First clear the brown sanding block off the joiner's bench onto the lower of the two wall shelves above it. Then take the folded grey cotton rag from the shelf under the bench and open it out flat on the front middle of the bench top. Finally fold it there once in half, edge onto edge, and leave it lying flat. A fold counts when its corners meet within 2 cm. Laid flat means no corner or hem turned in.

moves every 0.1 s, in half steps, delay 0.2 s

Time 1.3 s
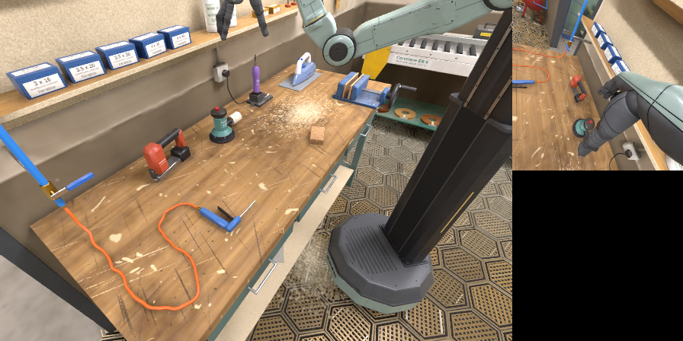C542 R489556476500600500401500485115t519487648i527625649m505626650r484626645e566568470

hold
R502506504500500502500
R508518508500502504500
R518540515502502510500t500502500i500499500m500499500r500498500
R531562523502502514500t500507502i500496501m500498500r500497500
R543578527502504514500t500502501i500498501m500497500
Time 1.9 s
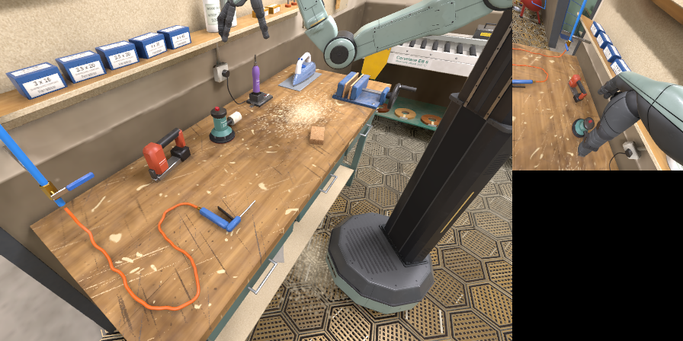C542 R491563479494600501401494486115t519489648i527624649m505625650r484625645e570574470

R553584524502504514500t500501500i500498500m500499500r500499500
R561586518502504512500i500498500m500497500r500498500
R564586514500504510500t500504501m500499500r500497500
R566584512500504506500t500512503i500495502m500497500r500497500
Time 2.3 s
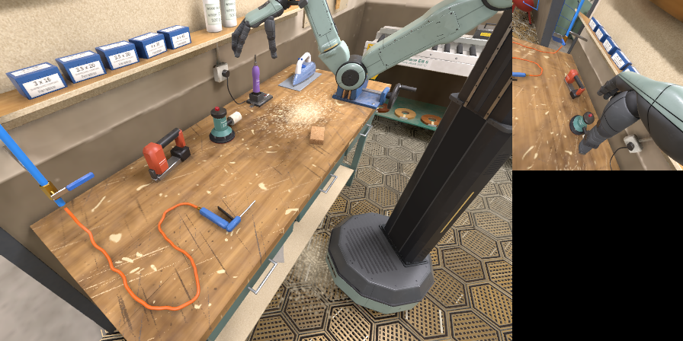C542 R501579483485599503402485489112t519490648i527621650m505623650r484623645e586595469

R568582510500504504500t500501500i500498500m500497500r500498500
R570580508500504502500t500499500i500499500m500499500r500498500
R572580506498504500500t500504500i500497500m500498500r500497500
R574578506498506500500t500498499i500501499m500498500r500498500
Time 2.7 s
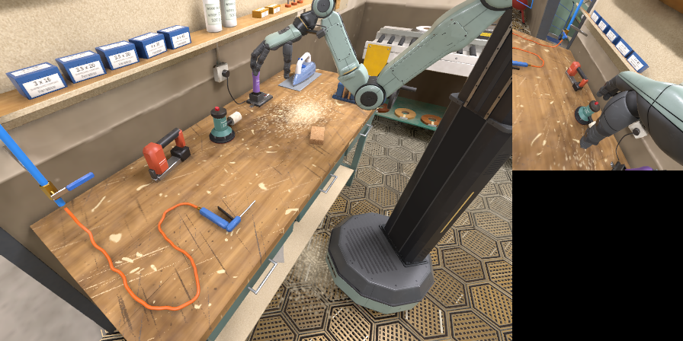C542 R516597485480598504402480492104t519495650i527618651m505620650r484620645e607611465

R574576506498508500500t500499499i500500499m500499500r500498500
R574574508496508498500t500506501i500496501m500496500r500498500
R574576510494510496500t500499499i500499500m500498500
R574576510494512496500t500501499i500497500m500496500r500497500
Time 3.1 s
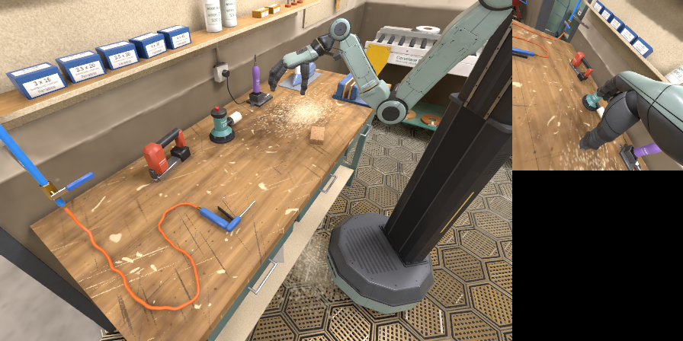C542 R533614487480598503402480498100t519497650i527616650m505618650r484617645e628621457

R576574510496512496500t500498499i500501499m500499500
R576572512494514496500t500510501i500495501m500495500r500497500
R576572514494518496500t500501500i500499500m500498500
R572570514494518498500t500500499r500498500
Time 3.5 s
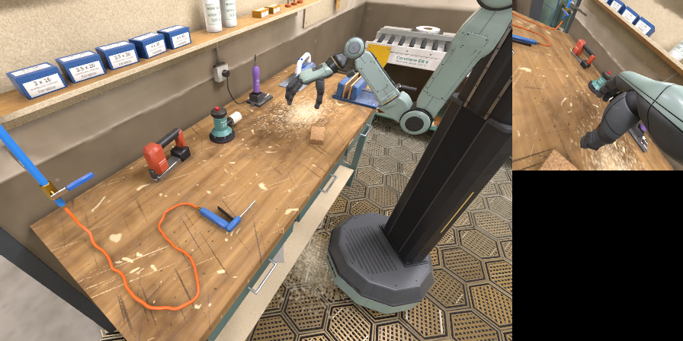C542 R550630489482598500402482509094t519500649i527614650m505614650r484614645e647626446

R566564514494518498500t500506500i500497500m500498500
R554550510496516496500t500499500i500501500
R536534507498510498500t500501500i500501500m500499500
R518518503498506498500t500497499i500500499
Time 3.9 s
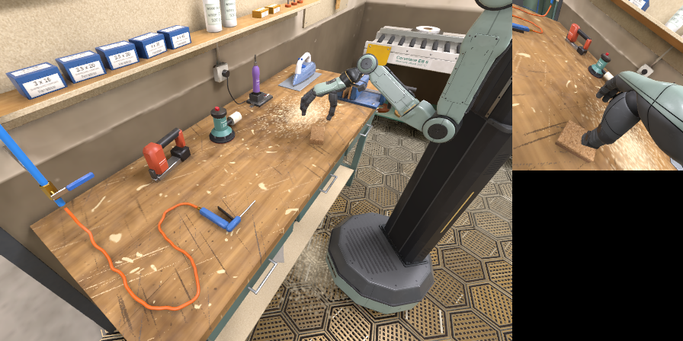C542 R565645491483598497404484523089t519503649i527612651m505611650r484612645e660626434

hold
Rt500499500
hold
Ri500499500m500499500r500499500
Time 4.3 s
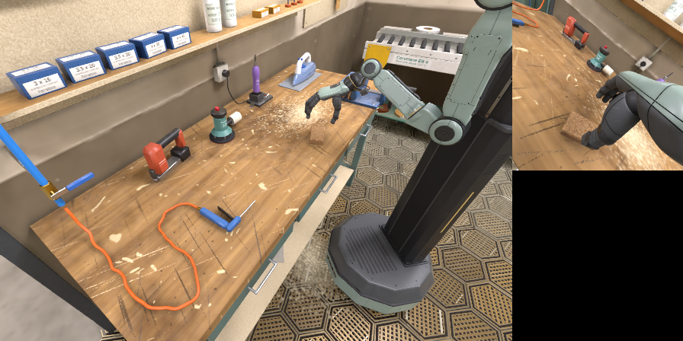C542 R567646491483599497404485525090t519502649i527611650m505611650r484612645e662625432

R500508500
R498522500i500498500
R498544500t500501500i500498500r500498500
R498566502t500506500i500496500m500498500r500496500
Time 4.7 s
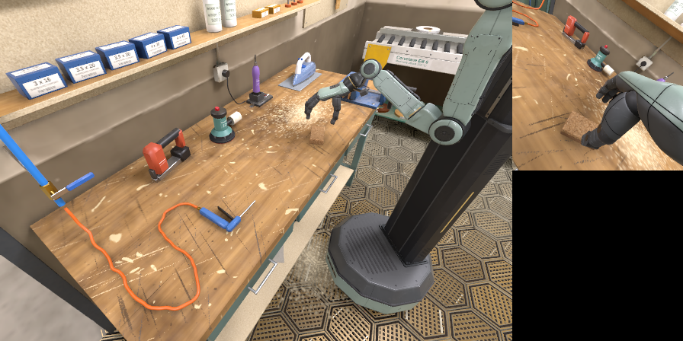C542 R566650492483599497404485525089t519502649i527609650m505610650r484611645e662625432

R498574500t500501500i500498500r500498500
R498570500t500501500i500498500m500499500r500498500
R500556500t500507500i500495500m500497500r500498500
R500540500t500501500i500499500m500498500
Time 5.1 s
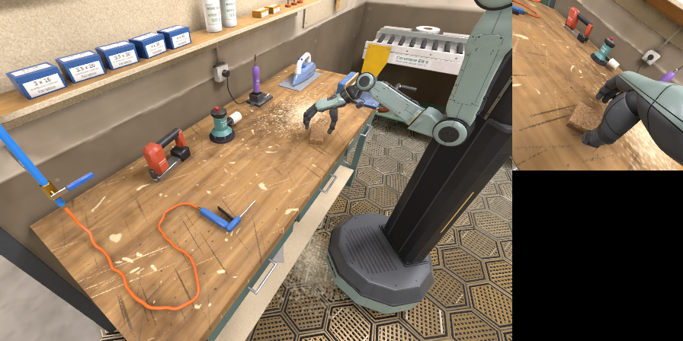C542 R566664492484599497404485525084t519504649i527607650m505609650r484608645e664625429

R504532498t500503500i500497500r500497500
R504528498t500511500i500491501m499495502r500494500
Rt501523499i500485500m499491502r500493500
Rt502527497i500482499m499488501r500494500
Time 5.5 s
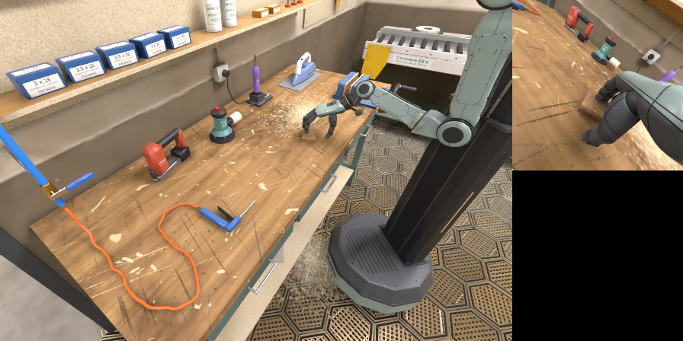C542 R565666492479598499405480525071t520514649i527602650m506608648r484602645e666625428

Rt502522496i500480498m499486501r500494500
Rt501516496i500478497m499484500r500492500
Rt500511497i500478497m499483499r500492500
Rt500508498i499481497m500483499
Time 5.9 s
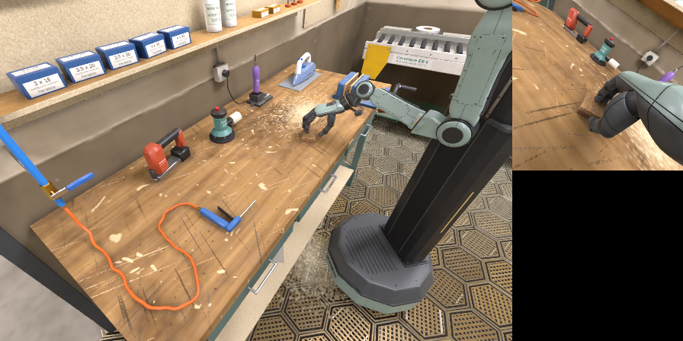C542 R564666492478598499405479525037t522540645i527592649m506601649r484595645e665625428

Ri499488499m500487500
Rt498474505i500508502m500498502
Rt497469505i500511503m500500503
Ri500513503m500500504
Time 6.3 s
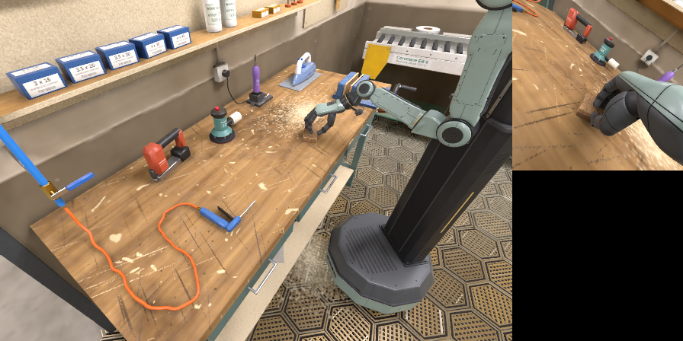C542 R565665492479598499405480525024t521541645i527580648m505588648r484590645e665625428

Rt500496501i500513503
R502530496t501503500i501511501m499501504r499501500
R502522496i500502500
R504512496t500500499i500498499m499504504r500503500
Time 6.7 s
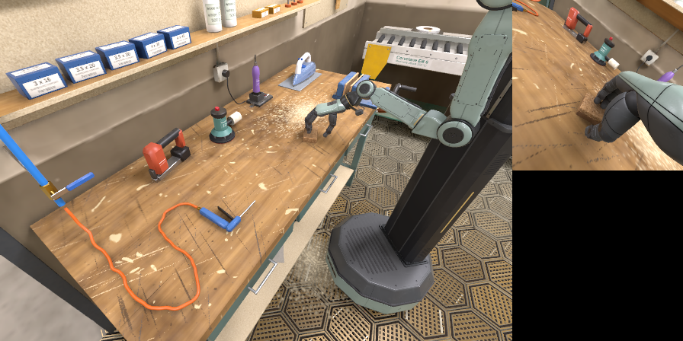C542 R565665492479598500405480525053t519520649i527595651m505589648r484590645e666625428

R502500498t500498500i500497499m500506504r500503500
R500490498m500506503r500503500
R498484500t500496500i500503500m500508502r500504500
R496480502t500499500i500501500m500502499r500501500
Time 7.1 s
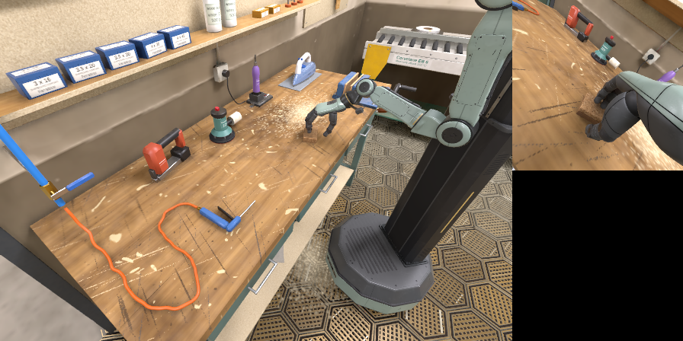C542 R566664492483598498405484525056t519519649i527593650m505595653r484594645e665625429

R494484504t500497500i500503500m500502498r500503500
R494490504t500499500i500501500m500498498r500501500
R492494506t500496500i500504500m500502499r500504500
R490496506t500499500i500501500m500500499r500501500
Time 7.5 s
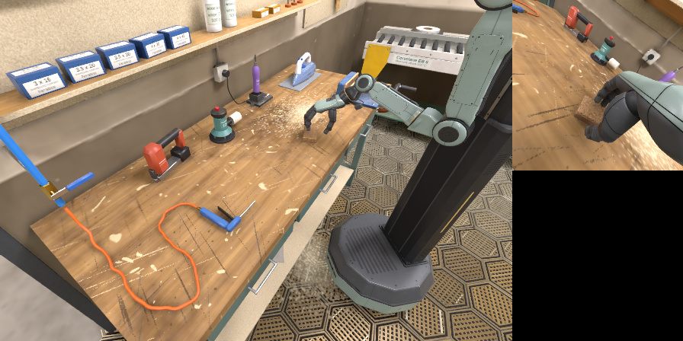C542 R565660493483599497404484525061t519516649i527596650m505597650r484596645e663625431

R488498506t500496500i500504500m500504499r500504500
R490500506t500499500i500501500m500501500r500501500
R490500506t500495500i500504500m500504500r500505500
R490500506t500498500i500501500m500501500r500502500
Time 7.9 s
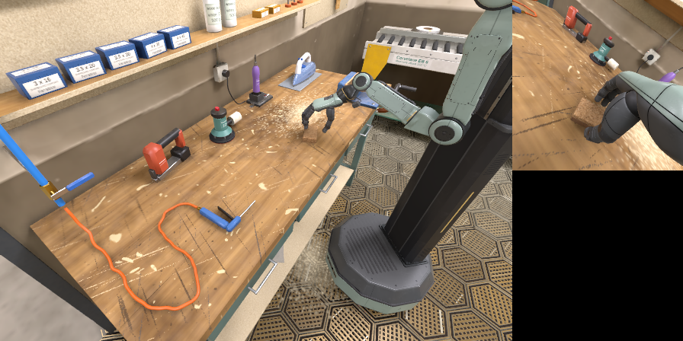C542 R562660494483599497404485525067t519513649i527599650m505599650r484600645e661626433

R490504506t500495500i500504500m500504500r500504500
R490512506t500499500i500502500m500502500r500501500
R494528504t500496500i500505500m501505500r500504500
R496538502t501498500i500502500m501502500r500502500
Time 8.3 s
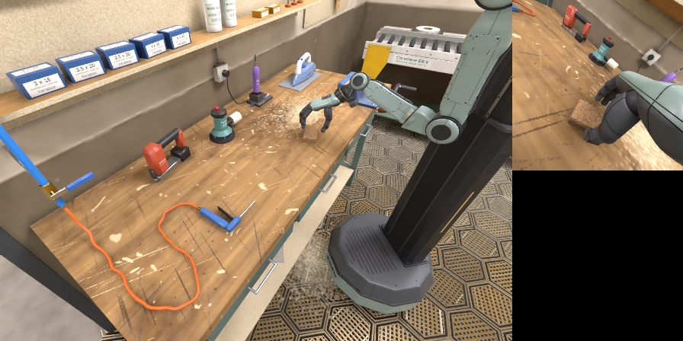C542 R560662496483599497404485525074t519510649i527603650m505603650r484603645e660626435

R498538500t501495500i500504500m500504500r500504500
R500528500r500503500
R502514500
Rt500499500
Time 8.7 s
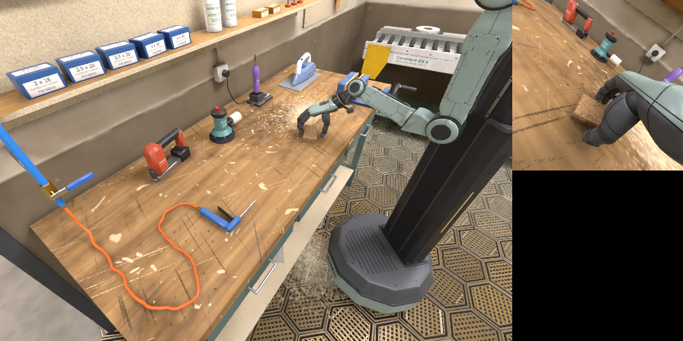C542 R560669496483599497404485525083t520505649i528607650m505607650r483608645e660626434

R500504500t500502500i500499500m500498500r500498500
Rt499505500i500495500m500494500r500494500
Rt499509500i500492500m500491500r500491500
Rt499512500i500490500m500490500r500489500
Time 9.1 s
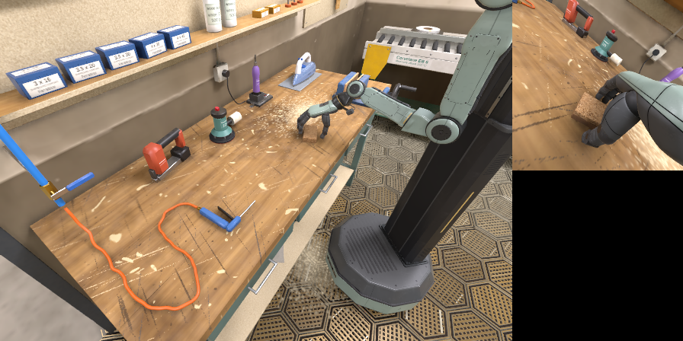C542 R560669496484599497404485525078t520507649i527604650m505603650r483604645e660626434

Rt500511500i500489500m500489500r500489500
Rt500510500i500490500m500495500r500495500
Rt500498500i500495500m500499500r500495500
Rt500506499i500498499m500499499r500499500
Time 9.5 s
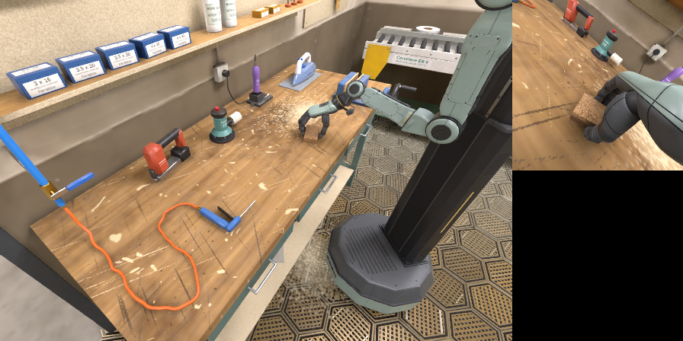C542 R560669496484599497404485525059t519515649i528594650m505594650r483594645e660626434

Rt501517498i499492499m500495499r500498500
Rt502528496i499487498m500493499r501497499
Rt502528496i500486498m500493499
Rt501529495i500483497m501490498r500496499
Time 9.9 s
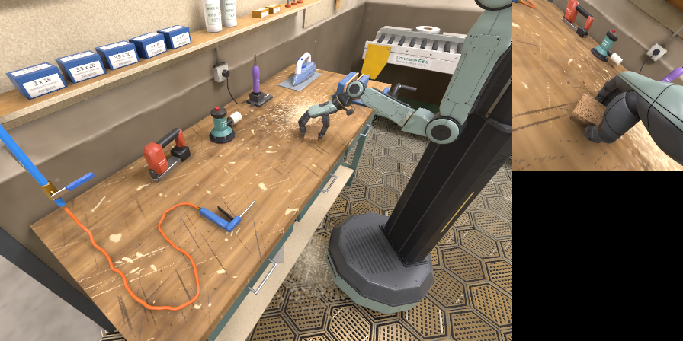C542 R560669496484599497404485525057t520517649i527593650m505593650r484593645e660626434

Ri500482497
hold
hold
R500488500
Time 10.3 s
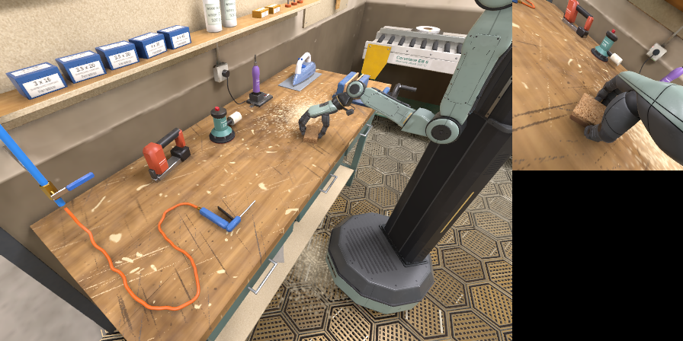C542 R560669496484599497404485525056t520517649i527593650m505592650r483592645e660626434

R500474500
R498450500
R494432498502498500500
R474422495502494498500
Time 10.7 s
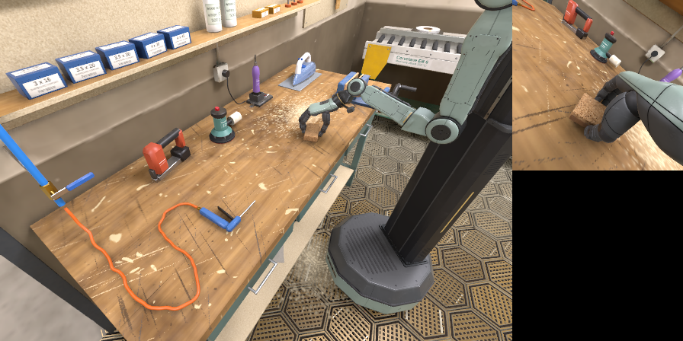C542 R560663496483599497404485525056t520517649i527593650m505592650r483592645e660626435

R454420491502490496500
R440418492504490496500
R436418492506492498500
R436418494504494500500
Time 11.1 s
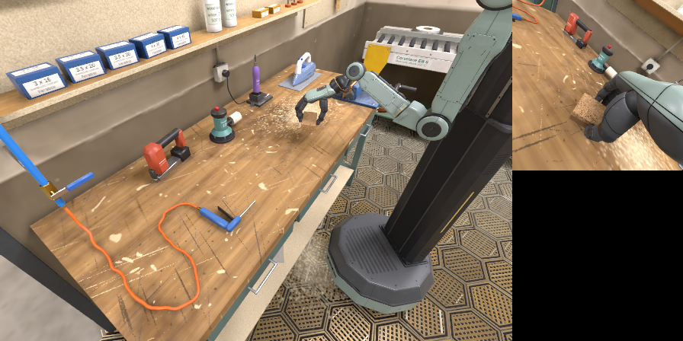C542 R550644494486599499403486518056t520517649i527592650m505592650r483592645e651626443

R438418494504496500500
R438418496504500500500
R436420500504502502500
R434420502502502502500
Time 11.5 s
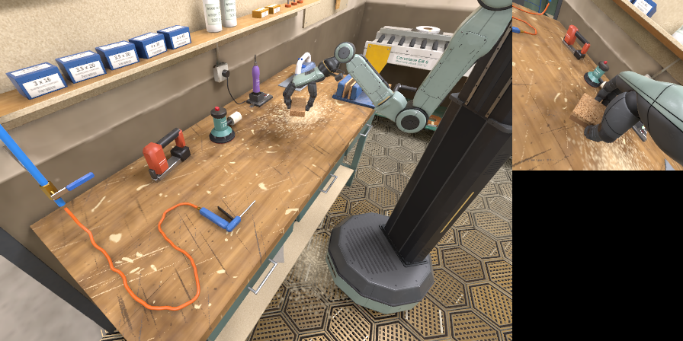C542 R536626494486599503402486517056t520517649i527592650m505592650r483592645e635624453

R436420500502504502500
R436418500502506504500
R438420502500506504500
R438420504500508504500
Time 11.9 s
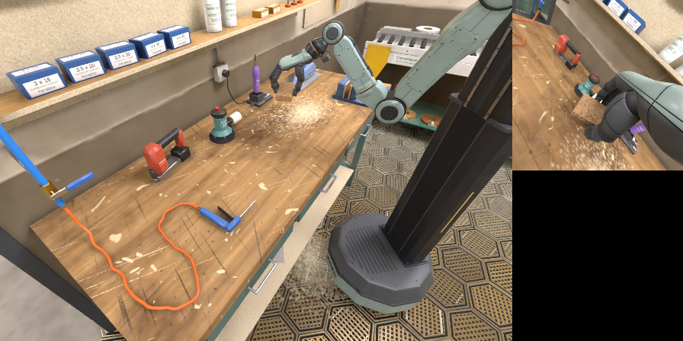C542 R523610494485599504403484519056t520517649i527592650m505592650r483592645e617617461

R436420504500508506500
R434420506500510506500t500530494i500484497m500491498r501497500
R436420506498510504500
R436420508498512504500
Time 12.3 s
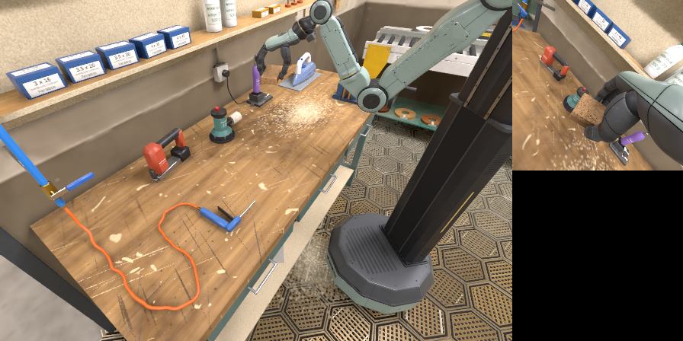C542 R509593495482598505405482525056t520517649i527593650m505592650r484592645e599607466

R434422508498512504500
R432424510496512504500
R430424512496514502500
R428428514496516502500
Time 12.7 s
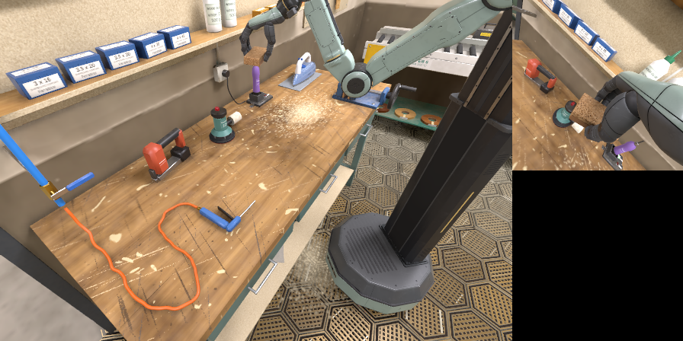C542 R494575498481598504408481534056t519517649i528592650m505592650r484593645e583592469

R429432518496516502500
R431440520496516500500
R435448520496516500500
R452466515498512500500
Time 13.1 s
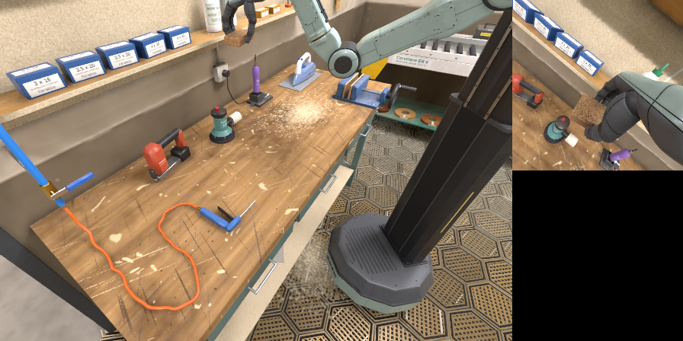C542 R478560502482598502413483546056t519517649i528592650m505592650r484593645e570574471

R470484511500508500500
R486494506
hold
hold
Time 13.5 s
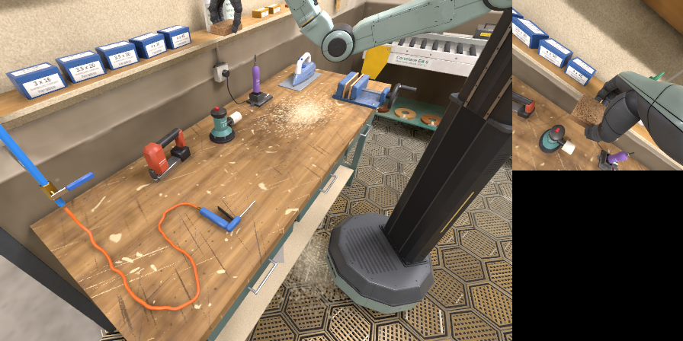C542 R470555504483599502416485552056t519517649i528592650m505592650r484593645e565565471

hold
R490502508
R476504517
R457508529
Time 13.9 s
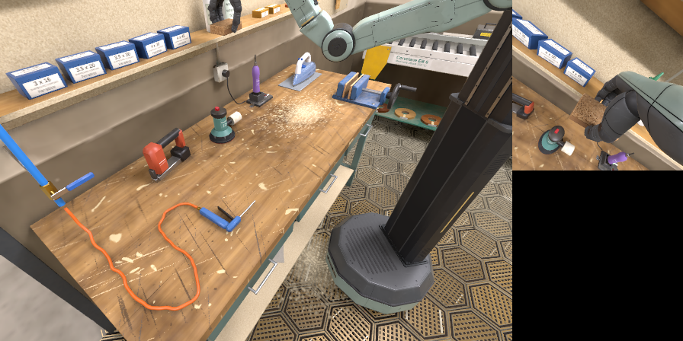C542 R469556505483598503416484552056t519517649i528592650m505592650r484593645e565565472

R443512540
R439512544
R441510542
R447510538
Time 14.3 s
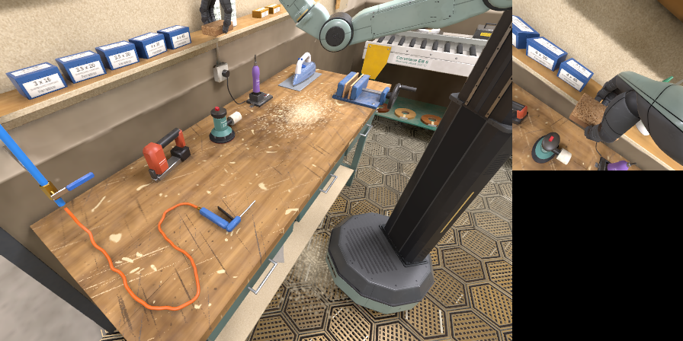C542 R459558513484599502416485552056t519517649i528592650m505592650r484593645e563555475

R455512531
R461514527
R467518523
R473522521
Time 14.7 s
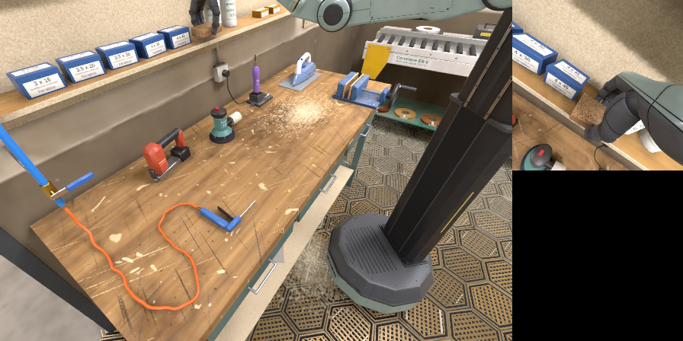C542 R448561520484599502416485552056t519517649i528592650m505592650r484593645e560541478

R480522515
R492516506
R498510500
hold
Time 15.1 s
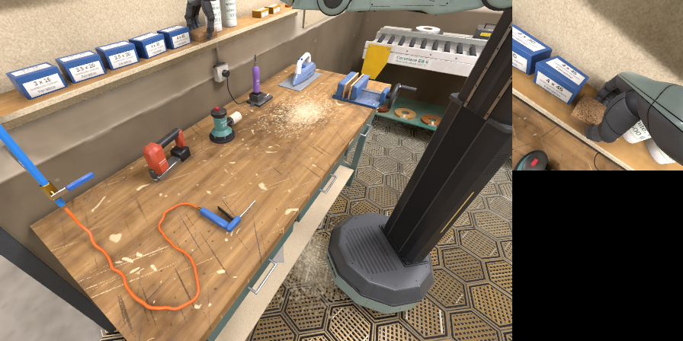C542 R444565523483599502416484552056t519517649i528592650m505592650r484593645e560533479

hold
Rt501528495
Rt500514498i500493499m500496499r500498500
Rt500501500i500501500m500500501r500501500
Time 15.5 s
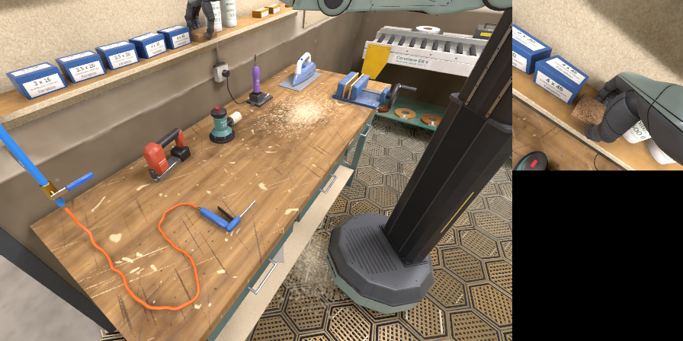C542 R444565523483598502416484552056t519517649i528593650m505592650r484593645e560534479

Rt500499500m500501500
Rr500501500
Rt500499500i500501500m500501499r500501500
Rt500498500m500501500r500502500
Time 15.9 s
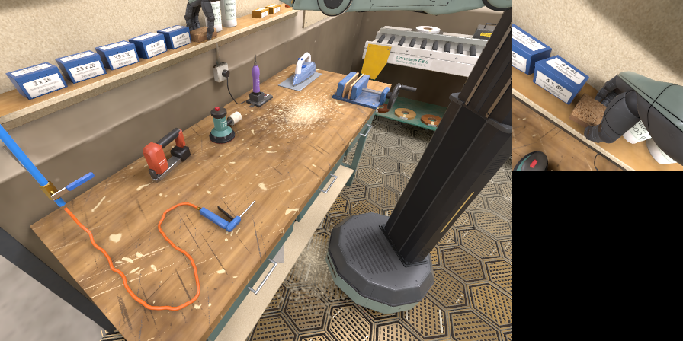C542 R444565523483598502416484552060t520515649i528595650m505594650r484594645e559533479

Rt500494500i500505500m500505500r500506500
Rt500490500i500509500m500510500r500509500
Rt500487500i500509500m500510500r500509500
Rt500488500m500506500
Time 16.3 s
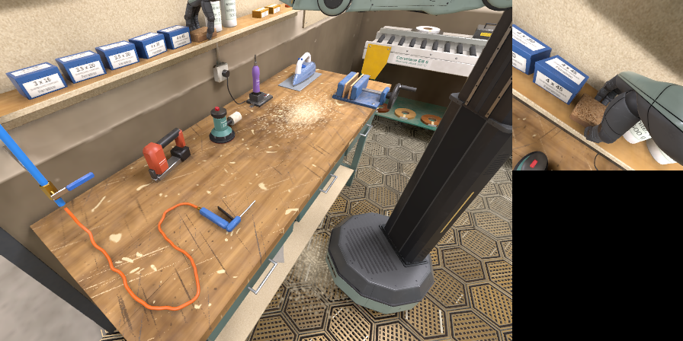C542 R444565523483598502416484552067t520513649i528600650m505600650r484600646e560533479

Rt500490500i499501500m500501500
R500504498500500500500t500498500
Rt500502500
R500500500t500504500
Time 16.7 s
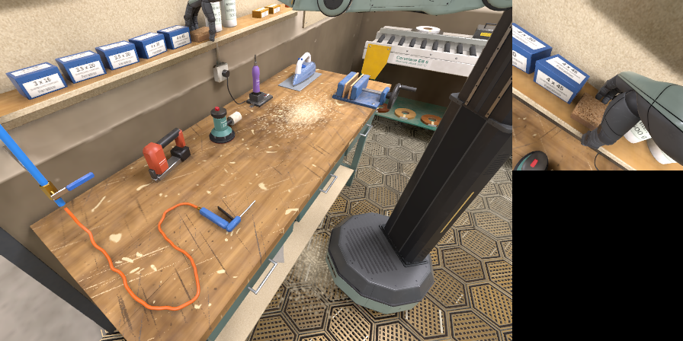C542 R444566523483599502416484552084t520501649i527605650m505605650r484606645e560534479

Rt500504500
Rt500505500
hold
R500494500t499504500
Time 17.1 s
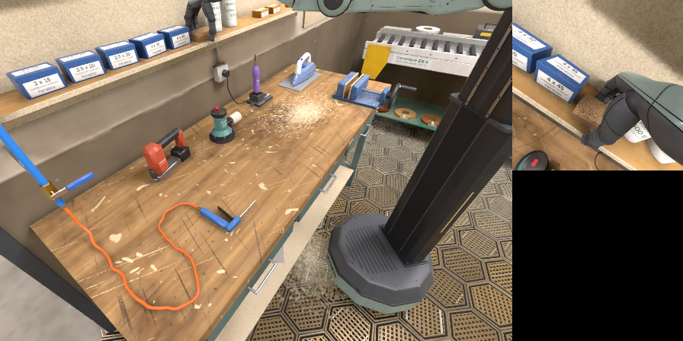C542 R444566523483599502416484552082t520504648i527605650m505605650r484606645e560534479

R502482498t499504500
R512466492
R525452481t501500500
R535460473t500499500
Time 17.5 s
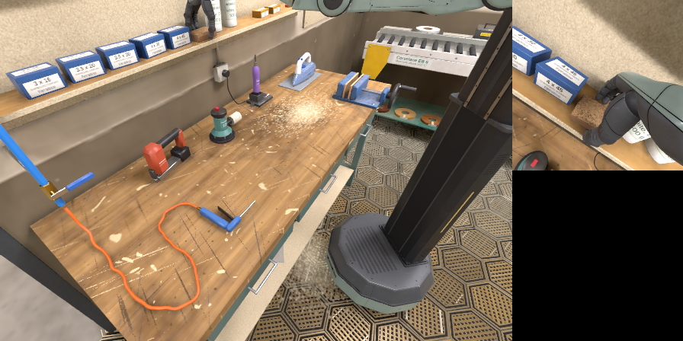C542 R445562523483598502416484552078t519508648i527605650m505605650r484606645e560535479

R541480469
R543496469t500499500
R543500469
R551500464
